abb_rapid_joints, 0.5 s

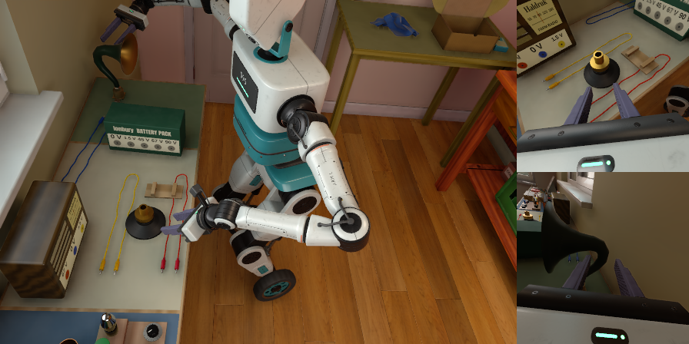R joints 60 89 -79 51 -5 76 -106, 471 -595 203, 72 61 -33, 66 -75 8, 54. L joints 22 83 -42 125 -94 34 -18, 434 233 77, 45 -55 -71, -77 -64 0, 48. Torso joints 325. Base. Camera 552 933 1081, -32 -60 -73, -92 37 11
T_ROB_R: MoveAbsJ [60.4,89.1,-79.2,50.9,-4.5,75.9,-105.7], vmax, fine, tool0;
T_ROB_R: g_MoveTo 54.0;
T_ROB_L: MoveAbsJ [22.0,83.4,-42.0,124.8,-93.5,33.5,-18.0], vmax, fine, tool0;
T_ROB_L: g_MoveTo 47.7;
Set_torso [325.5];
Set_base [0.0,0.0,0.0];

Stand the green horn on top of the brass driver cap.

T_ROB_R: MoveAbsJ [58.4,84.5,-79.9,49.9,-1.9,73.0,-110.4], vmax, fine, tool0;
T_ROB_L: MoveAbsJ [22.1,83.4,-42.0,124.8,-93.6,33.5,-18.0], vmax, fine, tool0;
Set_base [0.0,0.1,0.0];
